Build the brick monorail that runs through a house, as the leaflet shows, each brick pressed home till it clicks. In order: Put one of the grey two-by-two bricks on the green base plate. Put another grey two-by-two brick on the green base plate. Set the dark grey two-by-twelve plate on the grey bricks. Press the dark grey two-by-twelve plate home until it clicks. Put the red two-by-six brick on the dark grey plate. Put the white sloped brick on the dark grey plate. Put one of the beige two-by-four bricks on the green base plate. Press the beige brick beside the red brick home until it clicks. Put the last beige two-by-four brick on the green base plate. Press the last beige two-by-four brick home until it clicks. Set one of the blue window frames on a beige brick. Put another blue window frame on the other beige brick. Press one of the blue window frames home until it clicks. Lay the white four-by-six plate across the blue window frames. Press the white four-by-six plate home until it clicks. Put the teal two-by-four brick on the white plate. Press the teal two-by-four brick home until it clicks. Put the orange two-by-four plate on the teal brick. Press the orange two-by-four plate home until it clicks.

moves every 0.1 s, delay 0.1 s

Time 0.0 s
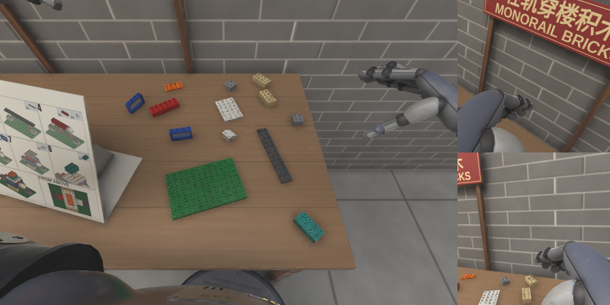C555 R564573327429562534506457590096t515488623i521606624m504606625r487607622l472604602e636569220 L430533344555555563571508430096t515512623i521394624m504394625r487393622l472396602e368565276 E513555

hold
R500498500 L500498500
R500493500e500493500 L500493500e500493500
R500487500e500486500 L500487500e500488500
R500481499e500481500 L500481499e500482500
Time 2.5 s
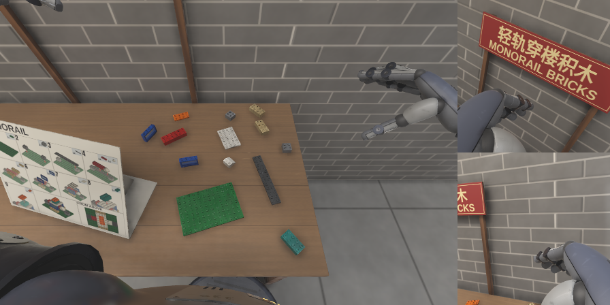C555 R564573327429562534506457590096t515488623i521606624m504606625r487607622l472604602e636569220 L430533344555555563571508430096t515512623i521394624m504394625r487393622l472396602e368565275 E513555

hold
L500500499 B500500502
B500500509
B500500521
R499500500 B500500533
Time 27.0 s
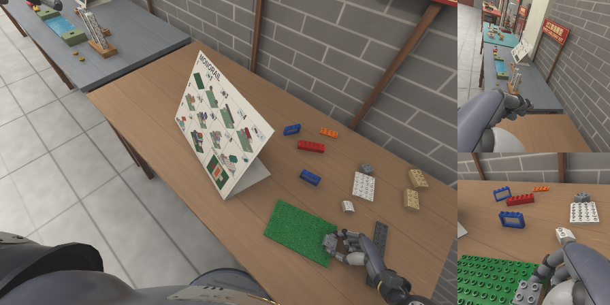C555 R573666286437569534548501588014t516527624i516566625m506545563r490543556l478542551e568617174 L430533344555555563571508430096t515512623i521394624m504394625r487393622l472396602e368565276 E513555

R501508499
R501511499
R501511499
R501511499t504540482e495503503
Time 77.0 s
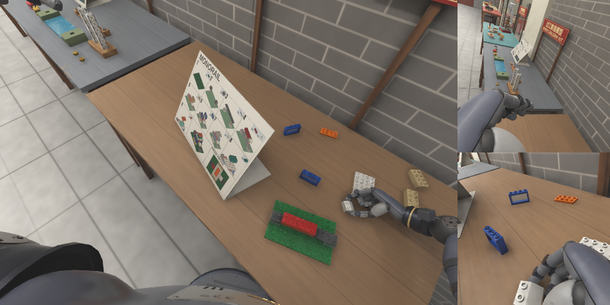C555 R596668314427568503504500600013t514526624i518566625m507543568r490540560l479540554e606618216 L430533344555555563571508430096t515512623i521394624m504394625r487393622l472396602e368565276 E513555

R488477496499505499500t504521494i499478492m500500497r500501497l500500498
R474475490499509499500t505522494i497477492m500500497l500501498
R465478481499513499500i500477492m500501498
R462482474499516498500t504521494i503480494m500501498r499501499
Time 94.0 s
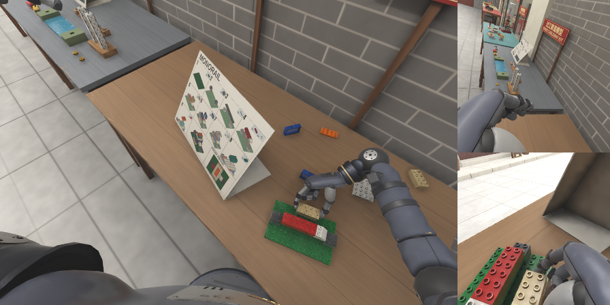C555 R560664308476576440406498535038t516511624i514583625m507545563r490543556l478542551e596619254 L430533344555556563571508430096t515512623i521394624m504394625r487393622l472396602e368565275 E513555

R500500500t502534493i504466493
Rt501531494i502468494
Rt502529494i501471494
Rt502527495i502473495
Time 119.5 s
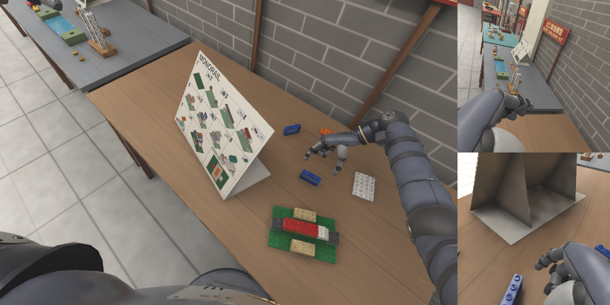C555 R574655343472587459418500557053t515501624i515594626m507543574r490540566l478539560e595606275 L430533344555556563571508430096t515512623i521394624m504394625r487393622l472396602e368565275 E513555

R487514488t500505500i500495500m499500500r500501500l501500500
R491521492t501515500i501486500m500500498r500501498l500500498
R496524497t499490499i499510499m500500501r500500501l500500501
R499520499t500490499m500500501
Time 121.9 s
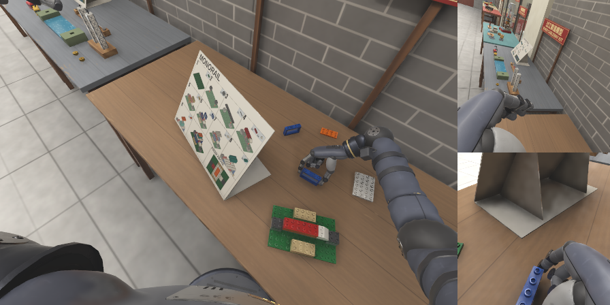C555 R570664339472587459418500557039t518510625i514583625m506545563r490543556l478542551e593610271 L430533344555556563571508430096t515512623i521394624m504394625r487393622l472396602e368565275 E513555

R489476480504495498500t502544487i506458487r499500500
R485480468505492499500i506457487
R484487460505489500500t501541488i504459488m500500499
R484492456502488501500t501537491i505462491l501501500
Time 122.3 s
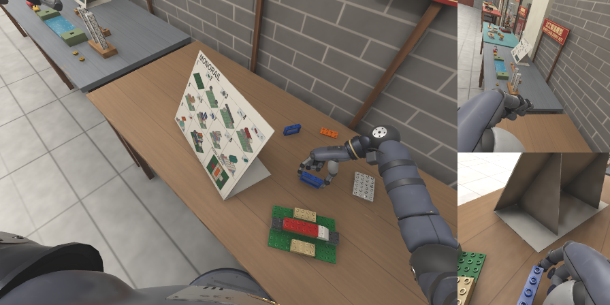C555 R564656327478590463412498547037t518512625i513583625m506545563r489543556l478541551e597616258 L430533344555555563571508430096t515512623i521394624m504394625r487393622l472396602e368565276 E513555

R486493457499488502500t500531493i506468493
R488498459497488503500t498524496i504475496
R490504463496488504500t498518498i501482498
R493510475496491503500t499515498i501484498
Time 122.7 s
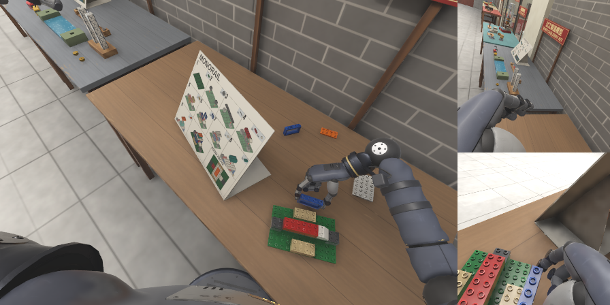C555 R558655309482589457405496530038t515511624i515583625m506545563r489543556l478542551e600619248 L430533344555555563571508430096t515512623i521394624m504394625r487393622l472396602e368565276 E513555

R497514488498494502500t500515499i502486499
R499510496t501521498i502480498
Rt502530495i503471495m500500501l500499500
Rt503542489i504459489
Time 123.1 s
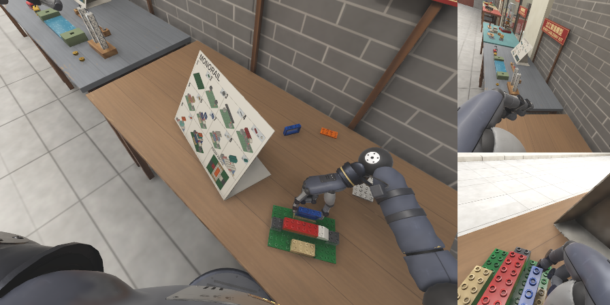C555 R558659305483588455403495525038t515511625i515583625m506545563r489543556l478542551e599620246 L430533344555556563571508430096t515512623i521394624m504394625r487393622l472396602e368565275 E513555

Rt503544487i504457487
hold
Rt503541489i507460489m500500499
R500500501t502535492i506465492l500501500
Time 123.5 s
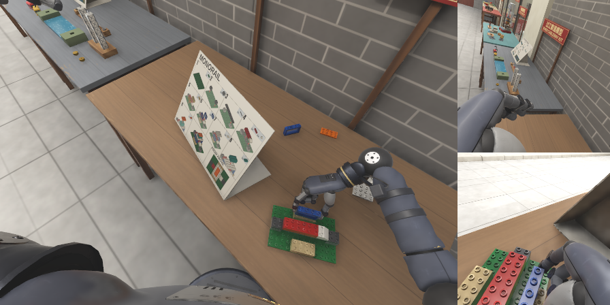C555 R558658305483587455403495525037t515511625i513583625m506545563r489543556l478541551e599620247 L430533344555555563571508430096t515512623i521394624m504394625r487393622l472396602e368565276 E513555

R498495503500502499500t501527495i505472495
R496489504500503498500t500520497i503479498
R497492500497501498500t500516498i502484498
R499500496492497498500t500514499i501486499
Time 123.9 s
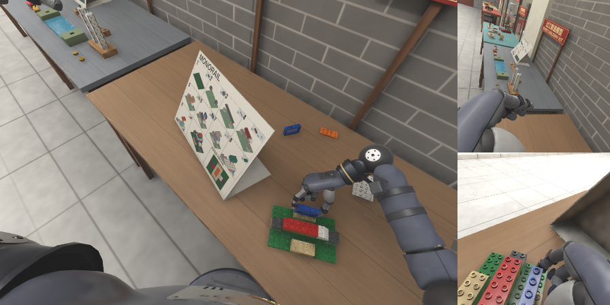C555 R557656306484587453404497528038t514511624i515583625m506545563r489543556l477542551e599620248 L430533344555555563571508430096t515512623i521394624m504394625r487393622l472396602e368565276 E513555

R501505496491496499500t501518498i502482498e500495512
R504507498493496500500t502528495i503473495m500500501e503494511
R504505499496498500500t503540490i504461490l501499500
Rt504544488i504458488
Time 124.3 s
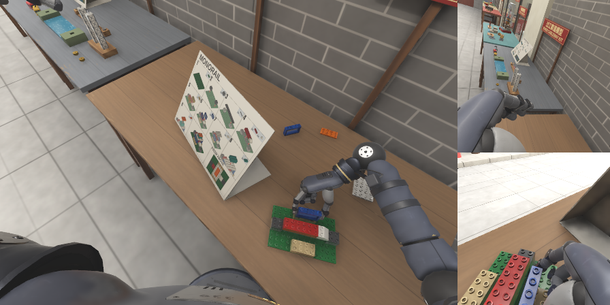C555 R558658304487582444403501523038t514511624i516583625m506545563r489543556l478542551e599618252 L430533344555556563571508430096t515512623i521394624m504394625r487393622l472396602e368565275 E513555

Rt505543488l501500500
Rt504540490i503461490m500500499
R500500500t504536492i501464492
Rt504531494i500469494
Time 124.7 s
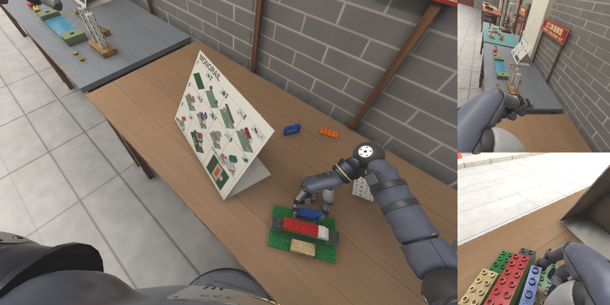C555 R558658305487582444403501523038t514511624i515583625m506545563r489543556l478542551e599618252 L430533344555555563571508430096t515512623i521394624m504394625r487393622l472396602e368565276 E513555

Rt504525496i502475496
R501501500504503497500t503519498i501480498
R502503500508507494500t502517498i502483498
R502503500506506496500t501519498i502481498
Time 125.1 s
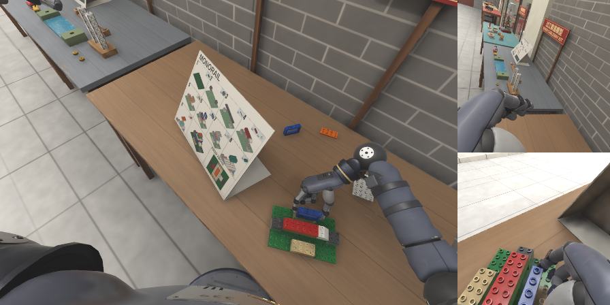C555 R558659305489585449404504528039t516510624i515583625m506545562r489543556l478542551e601618248 L430533344555556563571508430096t515512623i521394624m504394625r487393622l472396602e368565275 E513555

R501503500t501525496i502475496
Rt502535492i504466492
R499502500t503540490i505461490
R499502500
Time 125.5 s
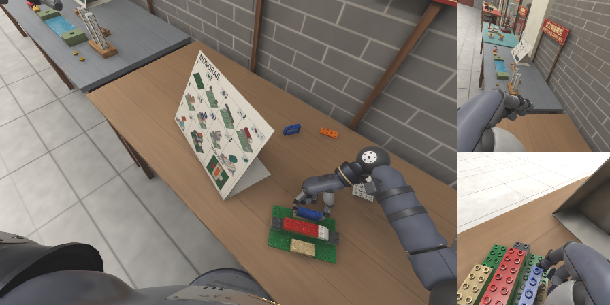C555 R558660305488586451405504530038t515511624i517583625m506545562r489543556l478542551e601618247 L430533344555556563571508430096t515512623i521394624m504394625r487393622l472396602e368565275 E513555

R500501500t503538491i502463491
R500500500t504536491i500464491
R500501500t504533493i500467493
Rt504529495i502471495
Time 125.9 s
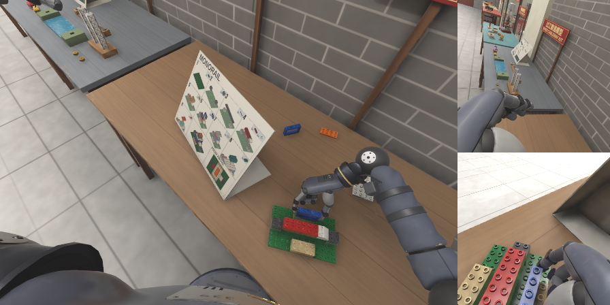C555 R558660305488586451405504530038t515511624i515583625m506545562r489543556l478542551e601619247 L430533344555555563571508430096t515512623i521394624m504394625r487393622l472396602e368565276 E513555

Rt503531494i503469494
R500503499t503543488i504458488
R501504500t503544487i505457487
R501505500t503545487
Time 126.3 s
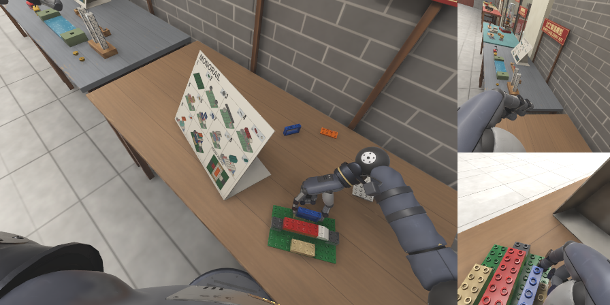C555 R558660305488586451405503530037t516511624i518583626m506545562r489543556l478542551e601619248 L430533344555555563571508430096t515512623i521394624m504394625r487393622l472396602e368565276 E513555

R500507500
R500509499t507544487i484458486
R500510498t514543486i479459485
R501512499t508542487i481463489
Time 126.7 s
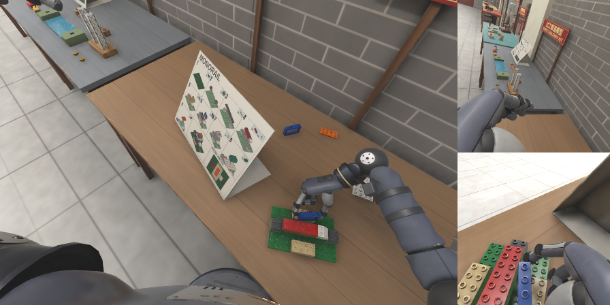C555 R558661306488586451405504530036t515514624i528584626m506545562r489543556l478542551e601619248 L430533344555555563571508430096t515512623i521394624m504394625r487393622l472396602e368565276 E513555

R502513499i492456487
hold
hold
R502501500t503542488i506454487
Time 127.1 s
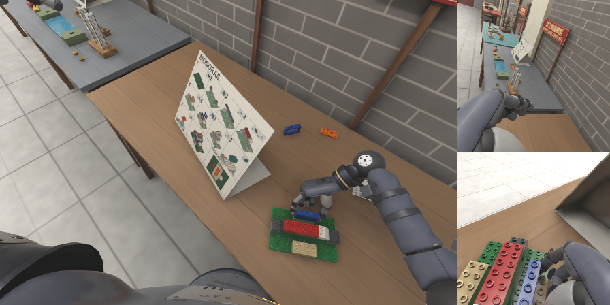C555 R558663305488586451404503529036t514513624i513585625m506545562r489543556l478542551e600619248 L430533344555555563571508430096t515512623i521394624m504394625r487393622l472396602e368565276 E513555

R502498501t502542487i507453486
R501498501t502542487
Rt501542487
Rt500542487
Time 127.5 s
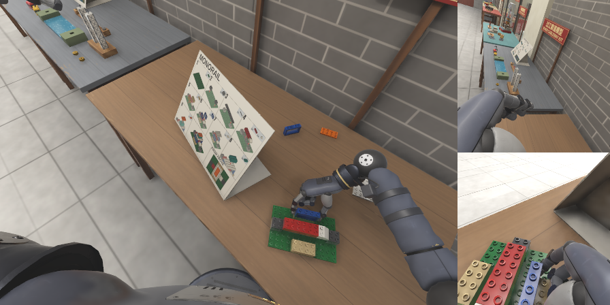C555 R558663305488586451405504530036t512513624i513585625m506545562r489543556l478542551e600619247 L430533344555556563571508430096t515512623i521394624m504394625r487393622l472396602e367565275 E513555

hold
Rt500541487
hold
hold
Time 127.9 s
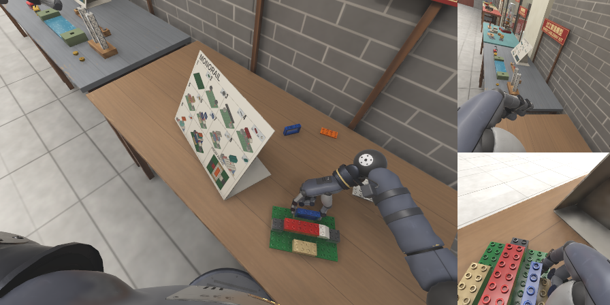C555 R558663305488586451405504530036t508514624i513585625m506545562r489543556l478542551e600619247 L430533344555555563571508430096t515512623i521394624m504394625r487393622l472396602e368565276 E513555

Rt501541488i507452486
Rt501537491i507455488
Rt500517497i502479498
Rt503499500i493501499
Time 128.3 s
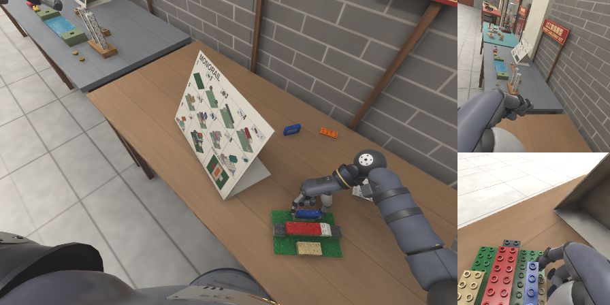C555 R558662305489586451405505530036t504513623i519584626m506545562r489543556l478542551e600619247 L430533344555555563571508430096t515512623i521394624m504394625r487393622l472396602e368565276 E513555

Rt504498500i496503499
Rt504498501i498504500
Rt503497500i498504500
Rt504488500i498509500m500499504r500499502l500499501
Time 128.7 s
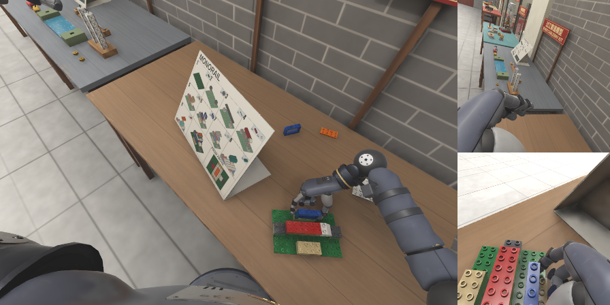C555 R558663305488586451405504530042t508510623i515589625m506545562r489543556l478542551e600619247 L430533344555556563571508430096t515512623i521394624m504394625r487393622l472396602e368565275 E513555

Rt505491500i499506500m500498507r500500504l501498505
Rt505495501i501501500m500498508r500499504l500499503
Rt504501501i501496500m500500506r500498506l501499506
Rt503502501i501496500m500501505r500498505l501499504
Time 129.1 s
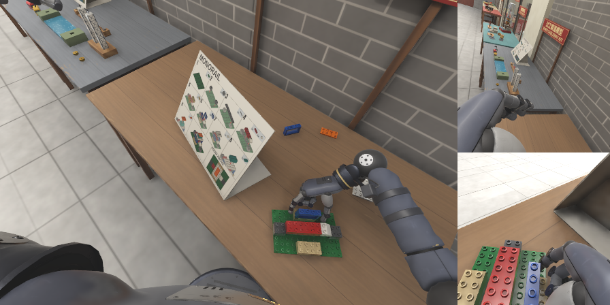C555 R558663305488586451405504530051t513502624i514593625m506543571r490541561l478540555e600619247 L430533344555555563571508430096t515512623i521394624m504394625r487393622l472396602e368565276 E513555

R500492500r500499504
R500480500l500500502
R501470502501504499500m500500501r500500502l500500501
R500464505501508499500
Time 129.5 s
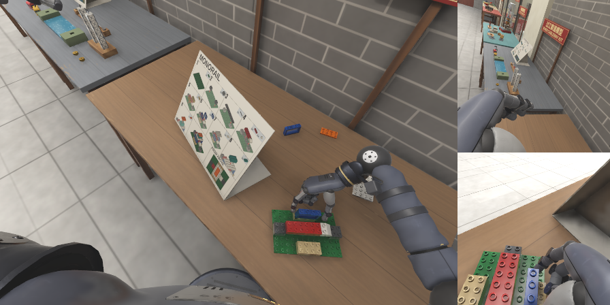C555 R558655305488587452405504532049t515503624i515591625m506544574r490540565l478539559e602618247 L430533344555555563571508430096t515512623i521394624m504394625r487393622l472396602e368565275 E513555

R500464508501513500500
R500467510501516500500
R500470511502518500500
R501471512502519499500t500499500i500501500
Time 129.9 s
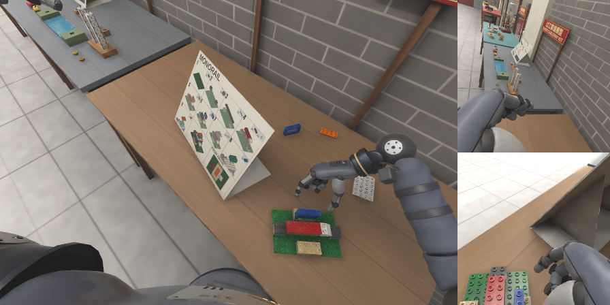C555 R558640310478588458415504553049t515503624i515591625m506543574r490540566l478539559e605616245 L430533344555555563571508430096t515512623i521394624m504394625r487393622l472396602e368565276 E513555

R501472513502518499500t500494500i500506500
R501472514502518499500
R501473515502518499500
R501475516502518498500
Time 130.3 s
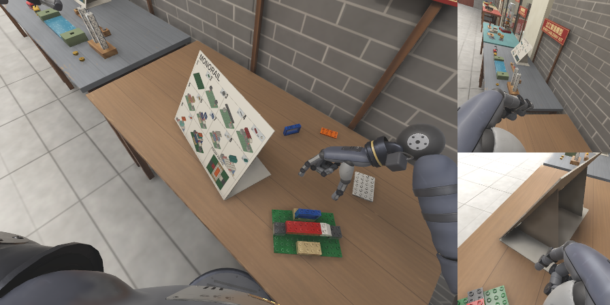C555 R558628316469590468434503575058t515497624i515596625m506543574r490540566l478539559e607615244 L430533344555555563571508430096t515512623i521394624m504394625r487393622l472396602e368565276 E513555

R501476516502519498500
R501477516501519498500
R501478517501518498500
R501479518501518498500
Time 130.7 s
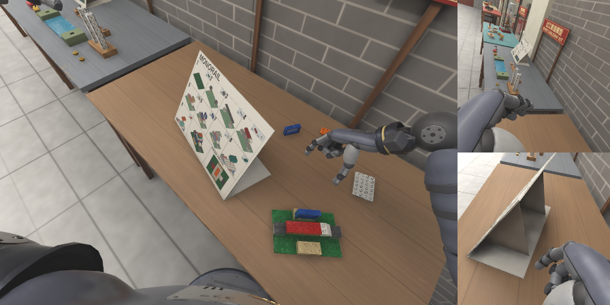C555 R558618324464591480457504590058t515497624i515597625m506543574r490540566l478539559e608613247 L430533344555555563571508430096t515512623i521394624m504394625r487393622l472396602e368565276 E513555

R502480518501518498500
R502482518501518499500e494499514
R501483519501518499500
R502484519501519498500
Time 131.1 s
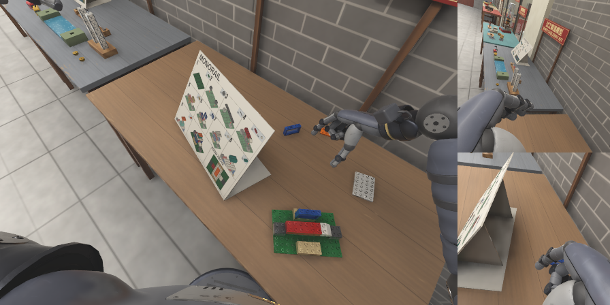C555 R559609333462592491484503599058t515497624i515597625m506543574r490540566l478539559e606612254 L430533344555555563571508430096t515512623i521394624m504394625r487393622l472396602e368565276 E513555

R502486520500519498500
R502487520500518499500
R503488521501518500500
R503490521501518500500
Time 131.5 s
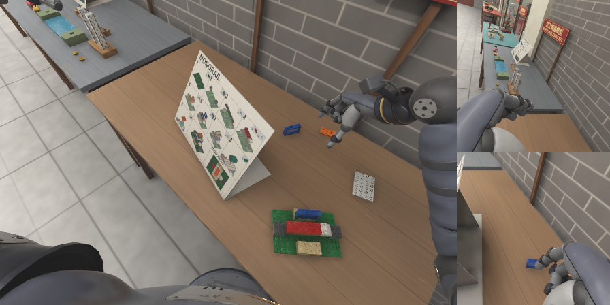C555 R560603342463593502513502599058t515497624i515597625m506543574r490540566l478539559e603610262 L430533344555556563571508430096t515512623i521394624m504394625r487393622l472396602e368565276 E513555

R503493522500518500500
R502495522500519500500
R502496522501519501500
R503499523502518501500
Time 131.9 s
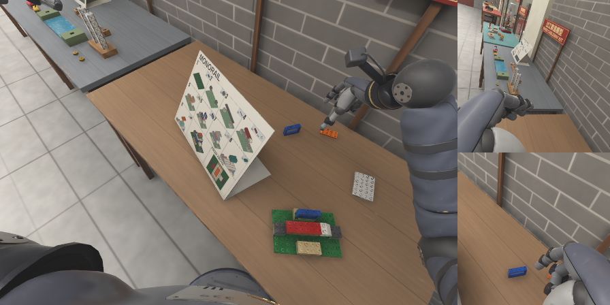C555 R562601353464592513540502592058t515497624i515597625m506543574r490540566l478539559e598609269 L430533344555556563571508430096t515512623i521394624m504394625r487393622l472396602e368565276 E513555

R504502523502518502500
R503505522502518502500
R503508522503518503500
R503512523504518503500
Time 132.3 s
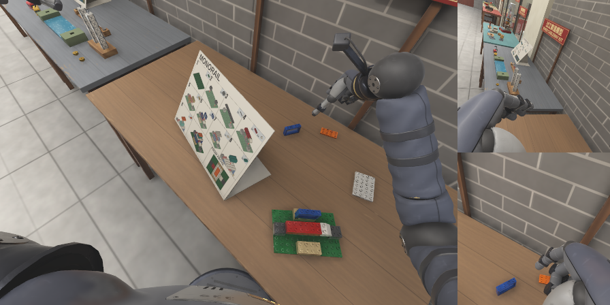C555 R563603363466590526564502577058t515497624i515597625m506543574r490540566l478539559e591609274 L430533344555556563571508430096t515512623i521394624m504394625r487393622l472396602e368565276 E513555

R503517522504518503500
R502521521505518504500
R502526520506517504500
R501531519506517503500e486509496
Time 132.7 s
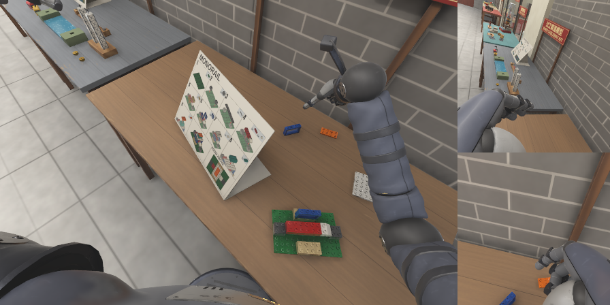C555 R565612374470586541582501558058t515497624i515597625m506543574r490540566l478539559e583613275 L430533344555556563571508430096t515512623i521394624m504394625r487393622l472396602e368565276 E513555

R500537518507517503500e493506496
R499543516507517503500e497504497
R499548514507517503500e492506497
R498550512506516502500e482508498
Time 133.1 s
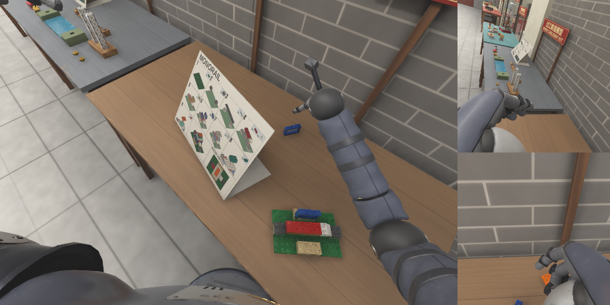C555 R565630382479580556594500535058t515497624i515597625m506543574r490540566l478539559e580615274 L430533344555556563571508430096t515512623i521394624m504394625r487393622l472396602e368565276 E513555

R497551510505510501500e481509497
R497549508e486507496
R497541505502500501500e491505497
R499530504
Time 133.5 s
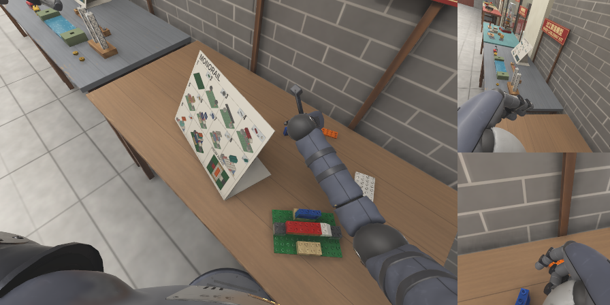C555 R564651386483577562596500527058t515497624i515597625m506543574r490540566l478539559e574618273 L430533344555556563571508430096t515512623i521394624m504394625r487393622l472396602e368565275 E513555

R499518502
hold
hold
hold
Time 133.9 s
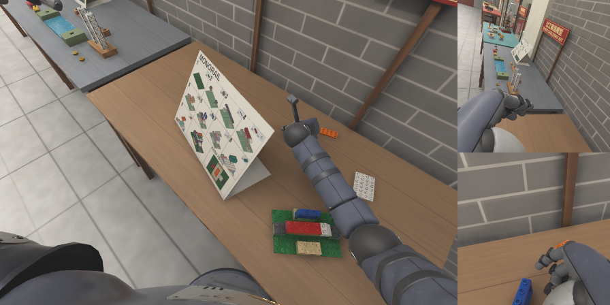C555 R563655386483576562596500527058t515497624i515597625m506543574r490540566l478539559e572619273 L430533344555555563571508430096t515512623i521394624m504394625r487393622l472396602e368565276 E513555

R502501506t500502500i500497500
R502503512t500504501i500494501
R501509512500499500500t501518501i501481501m500500498r500500498l501500499
R500517509t500504501i500495501m500501500r501500500l501500500
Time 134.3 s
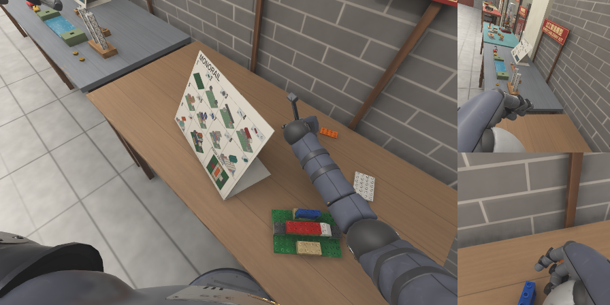C555 R564657390482577562596500527049t515502625i515589626m506543574r490540566l478539559e570617276 L430533344555555563571508430096t515512623i521394624m504394625r487393622l472396602e368565276 E513555

R500521505t500516500i501484500m500500498r500500498l500500499
R500520502t500493499i500509499m500500501r500500501l500500501
R500516500i500509499
R501512499t499492499i499511499
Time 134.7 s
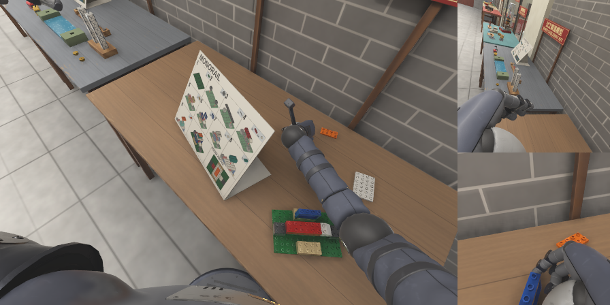C555 R564666391482577562596500528046t516505625i515589626m506544574r490540566l479539559e567616278 L430533344555555563571508430096t515512623i521394624m504394625r487393622l472396602e368565276 E513555

R500506500t499496499i499504499
hold
Ri500499500
Rt500504500i500495500
Rt500512500i500487500
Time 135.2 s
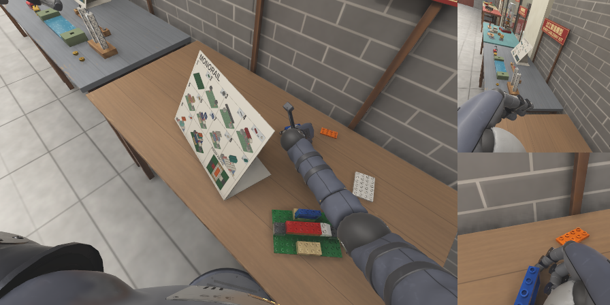C555 R564668391482577562596500528052t515501624i515593625m506544574r490540566l479539560e567616278 L430533344555555563571508430096t515512623i521394624m504394625r487393622l472396602e368565276 E513555

Rt500513500
Rt501506500i501494500
Rt501518499i502482499m500500498r500500498l500500498
Rt503534494i504467494m500500497r500500497l501500497
